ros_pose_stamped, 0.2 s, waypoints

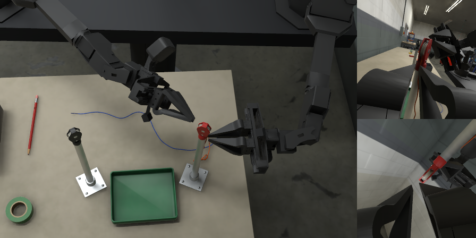R 591 83 313, 60 79 12, -41 43 -80, 12. L 615 138 258, 6 -100 3, -100 -6 -3, 7. Camera 1031 22 1178, -45 4 -89, 1 100 4
right_pose: {position: {x: 0.5911, y: 0.0828, z: 0.3127}, orientation: {x: -0.532, y: 0.394, z: -0.008, w: 0.749}}
right_gripper: {position: 0.0120}
left_pose: {position: {x: 0.6153, y: 0.1379, z: 0.2576}, orientation: {x: 0.499, y: -0.486, z: 0.530, w: 0.485}}
left_gripper: {position: 0.0072}

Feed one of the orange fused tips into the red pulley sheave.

right_pose: {position: {x: 0.5911, y: 0.0828, z: 0.3126}, orientation: {x: -0.532, y: 0.395, z: -0.007, w: 0.749}}
left_pose: {position: {x: 0.6152, y: 0.1379, z: 0.2576}, orientation: {x: 0.499, y: -0.486, z: 0.529, w: 0.485}}
left_gripper: {position: 0.0105}
